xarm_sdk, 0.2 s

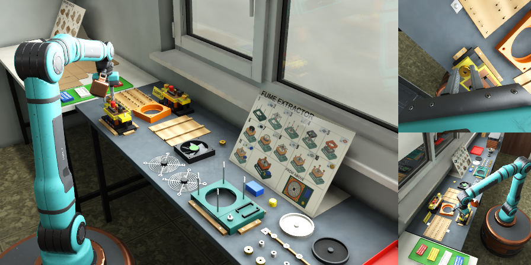R 332 569 99, 0 1 -100, 98 -20 0, 24. Base. Camera 180 -1197 894, 27 83 -49, 95 -32 -2
arm.set_servo_cartesian([332.2, 569.4, 99.2, -179.8, -0.3, 78.4])
arm.set_gripper_position(189)
base.move(0.0, 0.0, 0.0)

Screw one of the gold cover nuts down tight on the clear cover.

arm.set_servo_cartesian([332.2, 569.9, 99.7, -179.9, -0.3, 78.2])
arm.set_gripper_position(0)
base.move(-0.1, 0.0, 0.0)
